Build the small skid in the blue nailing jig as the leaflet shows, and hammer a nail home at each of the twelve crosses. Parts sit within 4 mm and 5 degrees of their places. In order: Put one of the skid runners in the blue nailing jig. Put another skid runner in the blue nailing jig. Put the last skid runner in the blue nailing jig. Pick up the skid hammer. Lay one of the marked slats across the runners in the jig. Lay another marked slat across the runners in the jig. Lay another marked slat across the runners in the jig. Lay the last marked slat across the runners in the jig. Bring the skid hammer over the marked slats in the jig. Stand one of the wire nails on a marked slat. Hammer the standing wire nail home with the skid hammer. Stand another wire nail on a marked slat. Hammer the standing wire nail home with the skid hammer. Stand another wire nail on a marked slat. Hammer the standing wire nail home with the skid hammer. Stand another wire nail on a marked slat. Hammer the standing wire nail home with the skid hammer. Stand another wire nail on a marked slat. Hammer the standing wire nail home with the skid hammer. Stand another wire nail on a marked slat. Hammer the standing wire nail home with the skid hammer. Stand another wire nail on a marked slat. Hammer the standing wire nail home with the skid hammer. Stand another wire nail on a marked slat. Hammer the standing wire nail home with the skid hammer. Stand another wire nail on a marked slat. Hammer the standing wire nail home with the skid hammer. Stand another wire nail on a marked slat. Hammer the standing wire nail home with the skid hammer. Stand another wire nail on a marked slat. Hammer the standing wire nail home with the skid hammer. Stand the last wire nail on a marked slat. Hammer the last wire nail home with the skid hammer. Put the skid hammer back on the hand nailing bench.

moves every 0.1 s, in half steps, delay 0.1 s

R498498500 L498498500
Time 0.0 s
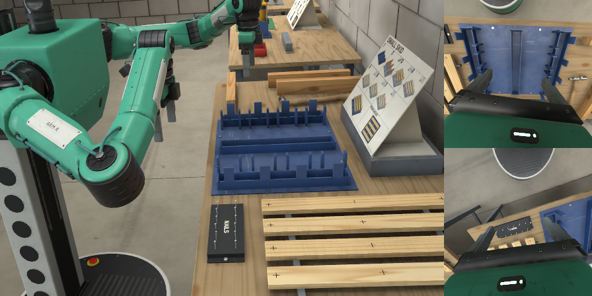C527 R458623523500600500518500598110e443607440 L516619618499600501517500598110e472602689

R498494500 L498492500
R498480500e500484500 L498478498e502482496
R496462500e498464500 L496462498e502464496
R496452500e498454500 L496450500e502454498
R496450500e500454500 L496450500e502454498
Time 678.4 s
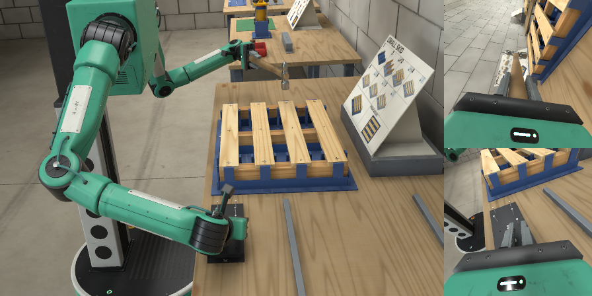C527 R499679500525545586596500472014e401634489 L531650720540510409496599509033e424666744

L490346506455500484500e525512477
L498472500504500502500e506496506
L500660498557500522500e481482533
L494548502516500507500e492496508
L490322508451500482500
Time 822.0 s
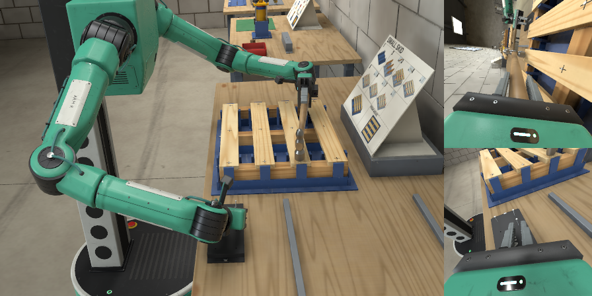C527 R499679509526546585596500471014e398627485 L559643606483514402502599514035e498636721

L496456508486500500500
hold
hold
L498492504492500502500
R498498504
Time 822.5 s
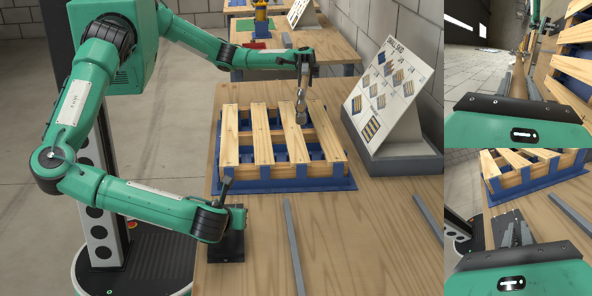C527 R499679510526546585596500471014e398627485 L559626608483501401500600501032e498635723

R503502516500498500500
R507508528 L498494500492500500500
R505510522
R500508510 L496496502492500502500
R496504502
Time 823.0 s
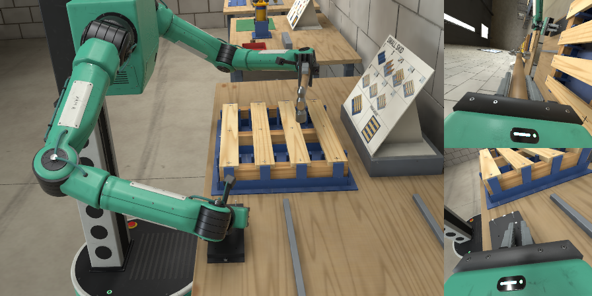C527 R501680513525545585596500472014e399628486 L559625608483499402499600499032e498636722

R496502502
R498500502
L498494502
hold
hold
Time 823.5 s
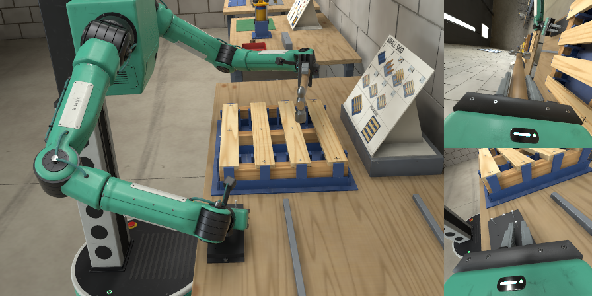C527 R501682513525545585596500472014e399629486 L559626608483499401499600499032e497636722

R498498502500500500497
hold
R498498502500500500497
hold
R498498502500500500497 L498494502492500500500
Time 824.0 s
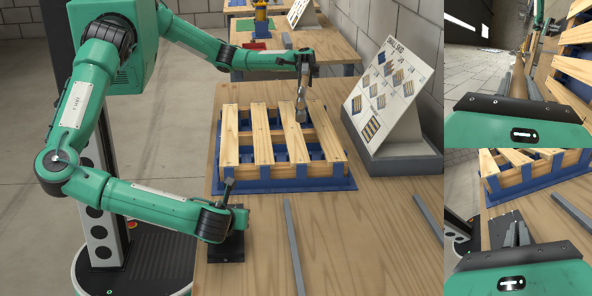C527 R501682513525545586596500472007e399629486 L559626608483499401499600499032e497636722

hold
hold
hold
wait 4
R498492500
R498484500
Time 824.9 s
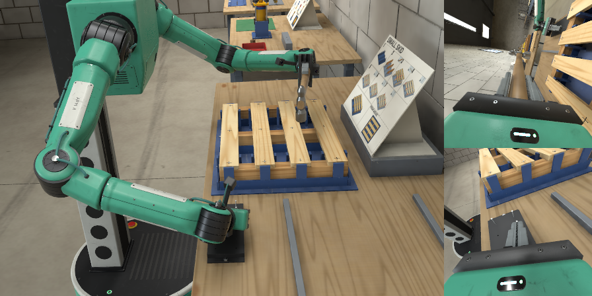C527 R501682513525545586596500472002e400629486 L559626608483498402499600498032e497636722

R498478502 L496494502
R498472504
R498454504
R500436504 L498494506
R507418518 L497496528494496502500
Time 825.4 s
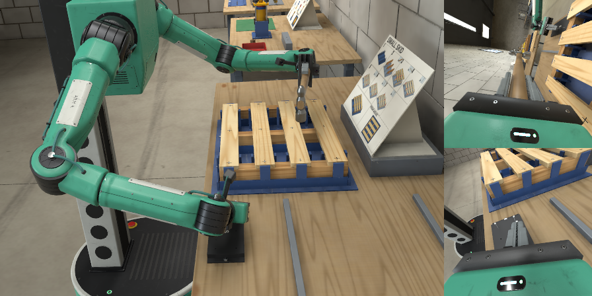C527 R501675513525546585596500472002e398626485 L559626608483498402499600498032e497636722

R515408535 L496498554492492500500
R526420559 L497500580492488500500
R535442579500498498500 L497502596490488500500e460508569
R543470591 L498504604490486500500e455506574
R547490596502498500500 L498504604492486500500e448510566
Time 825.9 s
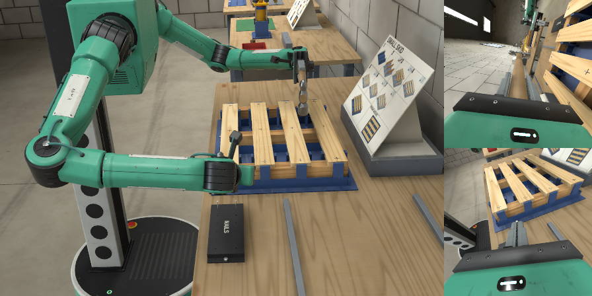C527 R506655525524546586596500473002e400619481 L559627624491496400499600496032e490638735

R547498598502496500500 L498502604492486500500e446510560
R547500598 L498502604492486500500e446510554
R548500600500498498500 L498504604492484500500e444510550
R548500600500496498500 L498502604492484498500e444506548
R548498600 L498502604490486498500e445508540
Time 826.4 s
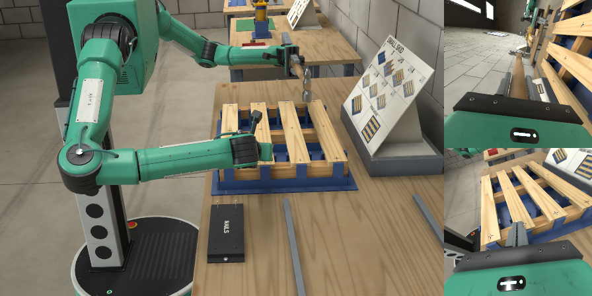C527 R520655551522545587597500475002e416626483 L559629652505493400500600493032e475639753

R548500600500498500500 L498502604490486500500e443520526
R548500600500498500500 L496504604492486500500e443520522
R547500598498496498500 L496504604492484498500e447520516
R547500598 L498502604490484498500e450522508
R550500600500498500500 L498504604490484498500e454516508
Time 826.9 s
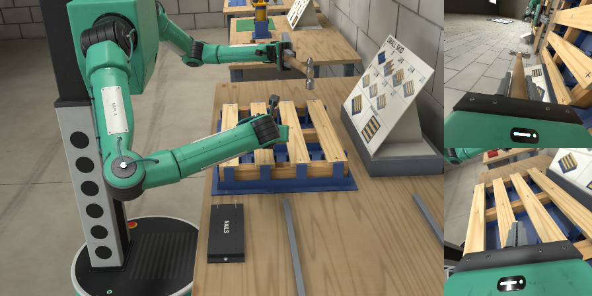C527 R533655578519545587598500479002e437639494 L559631681519490402501600490032e460641764

R549500598500498500500 L498504602492486498500e460520501
R547500598500496498500 L498504602492486498500e464518501
R545500596 L498504602492484498500e468520495
R547500596500498500500 L497502598492484498500e474520491
R547500596500498500500 L497502578492488498500e484516493
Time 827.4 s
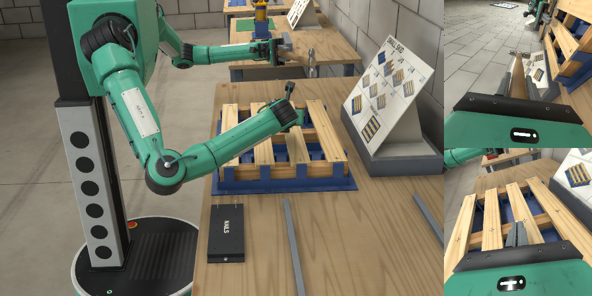C527 R547655605516545588598500482002e457647512 L559633709533487406503599488032e447643767

R547500596500498498500 L498500556492492498500e492510494
R547500596500498498500 L499498528492496498500e500506494
R547498594500498500500 Le504506492
R545498594500496500500 Le506508490
R545500594 Le506508490
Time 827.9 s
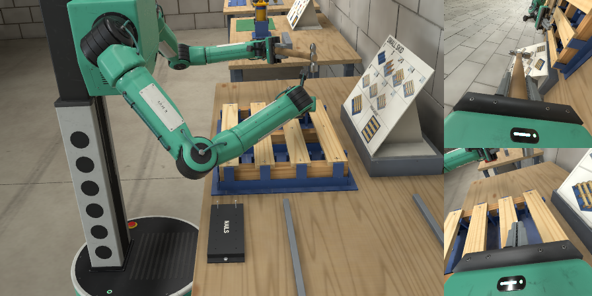C527 R560656632513545588599500485002e476649533 L559634723539486409504599486032e444644768

R547500594500498498500 L498494498496500496500e506508490
R547500594500498498500 L498496498e506508492
R545502590 L498506496498500498500e506506494
R543506587500498500500 L498518494504500500500e506504494
R534512567 L498522494506500502500e506502496
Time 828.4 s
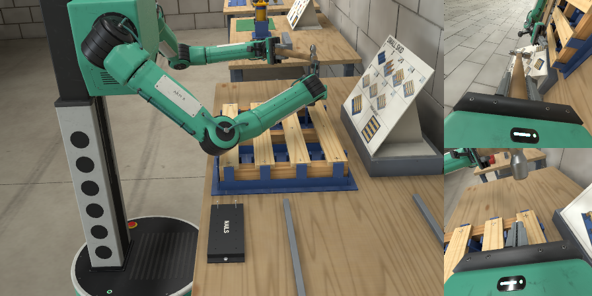C527 R573656659510545589599500488002e490644557 L559636722539487409504599488032e444644768

R524518547 L498520496504500500500e506504496
R511514522 L498508496e506506492
L498498496496500498500e506508490
Le506508490
R498498496 Le506510490
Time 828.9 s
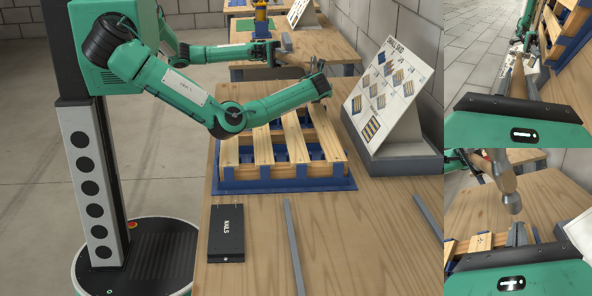C527 R579660671510545589599500489002e495640570 L559641722539494408502600495032e444642769

Le506508490
Le506508492
R498496496 Le506508492
Le506508490
Le506508490
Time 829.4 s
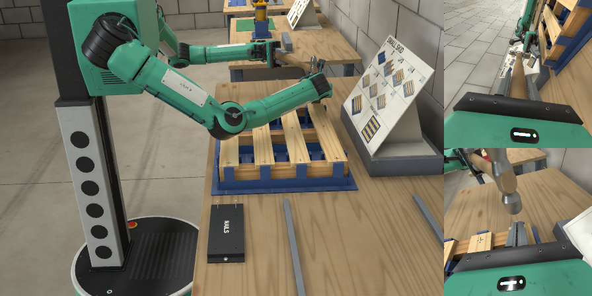C527 R579660670510545589599500489002e495640570 L559641722539494408502600495032e444642769

Le506510490
Le506510490
R498496498 Le506508490
Le506508492
Le506508492
R498500498 L496478500490500496500e506510490
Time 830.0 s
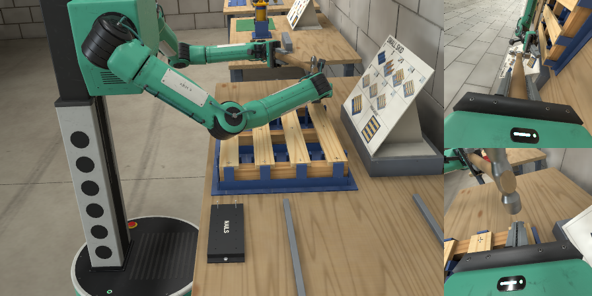C527 R579660670510545589599500489002e495640570 L559641722539494408502600495032e444642769

R500508500 L494450502482500493500e504512486
R498514500502500498500 L492426504474500489500e505528472
R498514498 L490410506470500489500e509542458
R498514498 L488410506468500489500e514548447
R498520498 L490422504472500489500e516538453
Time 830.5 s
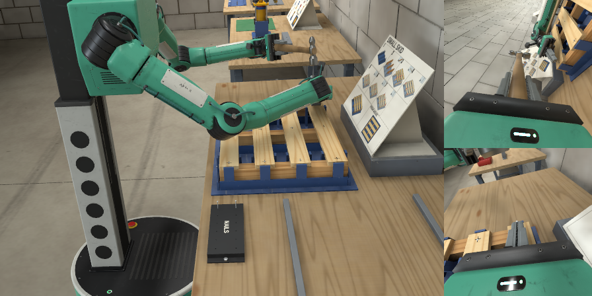C527 R579662671510544589599499489002e494641571 L558628723539479410507598481032e444647765

R498520498 L494448502480500493500e513522470
R498516498 L496474502e509510484
R496512500 Le508506490
L498494498e508506492
R496508500498500502500 Le508506492
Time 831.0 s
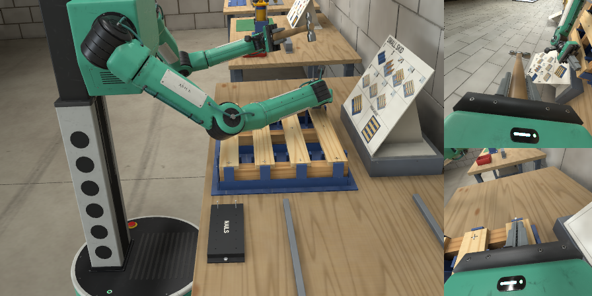C527 R580665670511543589599499489002e494641572 L556617724538467413511595469032e445651760

R496502500 Le508506490
R496498500 Le508506490
Le506506490
L496494498494500496500e506506492
Le508506492
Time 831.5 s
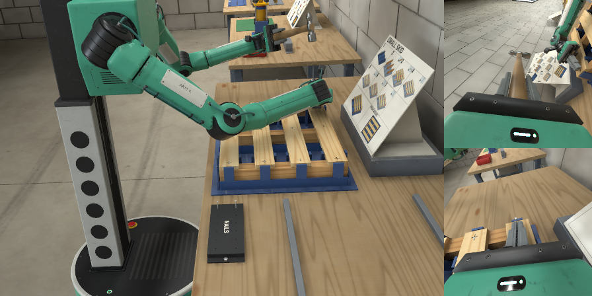C527 R580665670510544589599500489002e494641572 L557617724538468413511595469032e445651760

Le508506490
Le508506490
Le508506490
R496494498498500500500 Le508506490
R496492498 Le508506490
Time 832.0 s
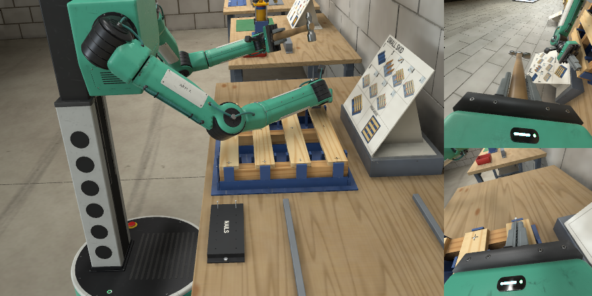C527 R580665671510544589599500489002e494641572 L557617724537467413511594469032e445651760

R498490498496500500500 Le508506490
R498492498494500500500 Le508506490
R498494498492500500500 Le508506490
R498496498492500500500 Le508506490
R498500498494500500500 Le508506490
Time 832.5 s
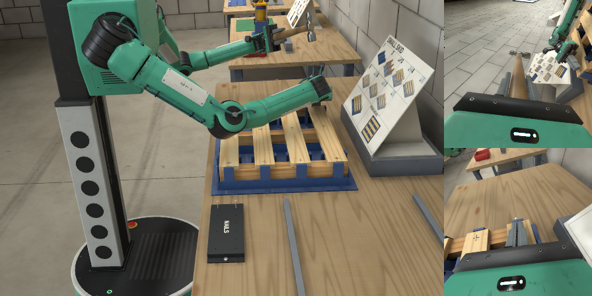C527 R579664671510549587599500489002e495639571 L557617724537467413511594469032e445651760

R496506496496500500500 Le508506490
R496508498 Le508508490
Le508506492
Le508506492
R496498498 Le508506490
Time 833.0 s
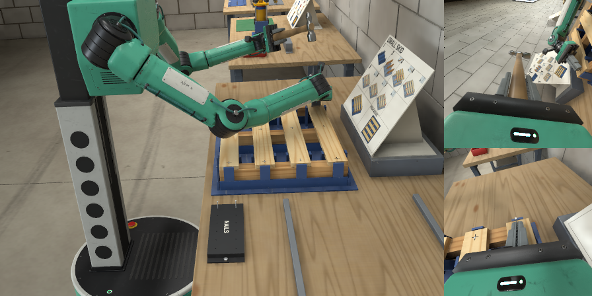C527 R579665671510551585599500489002e496639571 L557617724537467413511594469032e445651760

Le508506490
Le508506490
Le508506490
R498498498 Le508506490
Le508506490
Le508506490
Le508506490
L498494496e508508490
L498496492496500498500e506508490
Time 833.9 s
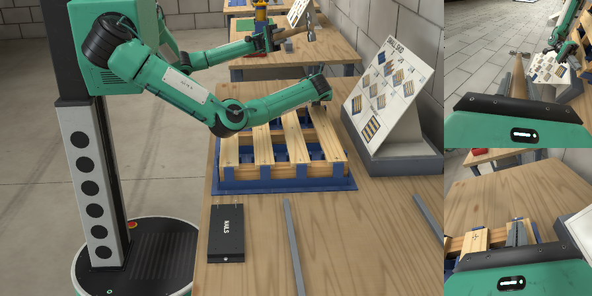C527 R579665671510552585599500489002e496639571 L557617724537467413511594469032e445651760

L505580478520500509500e500498504
L517726459565500526500e499484518
L509670476547500518500e500490512
L489400516468500487500e505514482
L479276533433500472500e511522470
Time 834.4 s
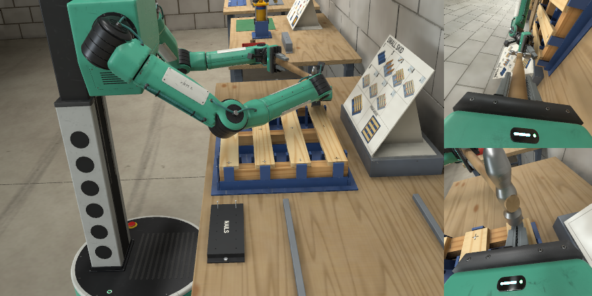C527 R579665671510552585599500489002e496639571 L559647719539498408499600498032e444649763

L481354523451500480500e513522470
L492468504e509518478
Le508508490
Le508504492
L498496498496500496500e508506490
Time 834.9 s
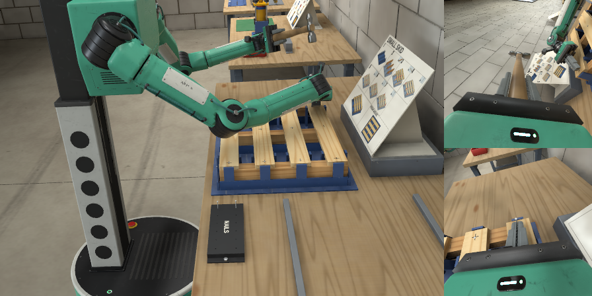C527 R579665671510552585599500489002e496639571 L557618724538468413510595469032e445651760

Le510506490
L496494496e508508490
L494492494e504508488
L501576480520500505500e498500500
L519726459563500524500e501484516
